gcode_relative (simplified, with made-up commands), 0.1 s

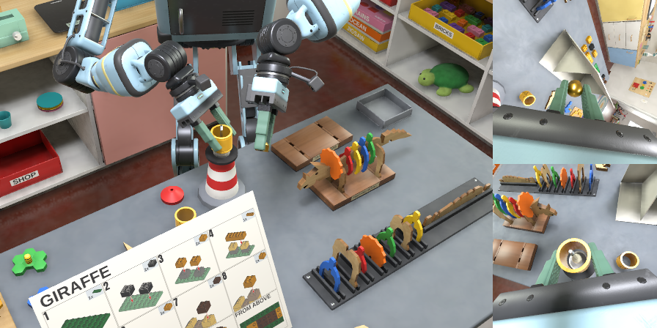R 562 -22 180, 43 55 -72, 78 -62 0, 47. L 704 44 286, 68 -21 -70, 61 -35 71, 24. Base. Camera 1559 -94 1064, -72 9 -69, 11 99 2

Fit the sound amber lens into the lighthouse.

T1 G91 G1 X-0.6 Y-0.5 Z-4.3 A0.0 B0.0 C0.0 S41.2
T2 G91 G1 X0.0 Y0.0 Z0.0 A0.0 B0.0 C0.0 S0.0
